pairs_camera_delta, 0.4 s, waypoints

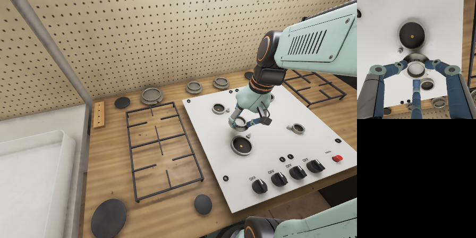R 218 4 516, -1 61 79, -87 -40 29, 42, tips 0 -29 146, 24 14 146, -26 15 146. Base. Head -17 53. Camera 1350, 0 -61 -79

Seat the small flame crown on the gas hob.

position x=+102 y=-5 z=+4 rotation rx=+0.0 ry=-3.8 rz=-6.1 grip=-15 thumb thumb_x=+0 thumb_y=+21 thumb_z=-9 index index_x=-24 index_y=-14 index_z=-13 middle middle_x=+24 middle_y=-18 middle_z=-13 | base forward=-1 left=+0 turn_left=+0.0
